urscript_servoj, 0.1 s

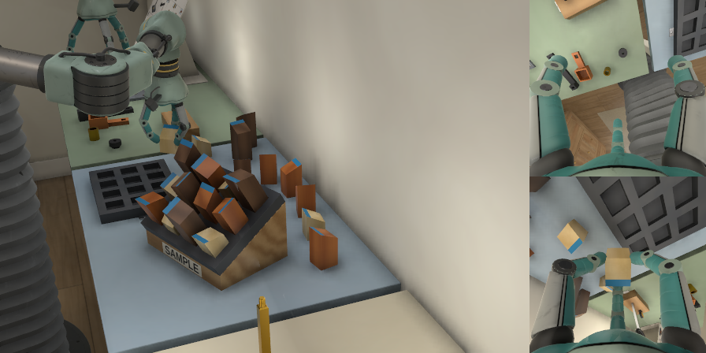R joints 75 49 -76 103 -131 110 88, 492 -249 108, -1 10 -99, -31 94 10, 38, tips 0 -27 147, 24 14 146, -22 13 146. L joints 105 19 -92 104 -111 109 -41, 446 33 241, 0 0 -100, 0 -100 0, 142, tips 0 82 147, 71 -41 147, -71 -41 147. Torso joints 340. Base. Camera 5 -1627 681, 42 80 -43, 87 -48 -5
servoj([1.3168, 0.8552, -1.3205, 1.7938, -2.2789, 1.9274, 1.5420]) # right
rq_move(187) # right
set_thumb([0.000, -0.027, 0.147]) # right
set_index([0.024, 0.014, 0.146]) # right
set_middle([-0.022, 0.013, 0.146]) # right
servoj([1.8312, 0.3346, -1.6062, 1.8087, -1.9326, 1.8994, -0.7121]) # left
rq_move(0) # left
set_thumb([0.000, 0.082, 0.147]) # left
set_index([0.071, -0.041, 0.147]) # left
set_middle([-0.071, -0.041, 0.147]) # left
set_torso([0.340])
set_base([0.000, 0.000, 0.0000])

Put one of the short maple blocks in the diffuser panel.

servoj([1.2724, 0.8625, -1.3451, 1.9990, -2.2013, 1.8727, 1.3247]) # right
rq_move(213) # right
set_thumb([0.000, -0.021, 0.145]) # right
set_index([0.018, 0.008, 0.144]) # right
set_middle([-0.018, 0.011, 0.145]) # right
set_base([0.000, 0.000, -0.0001])
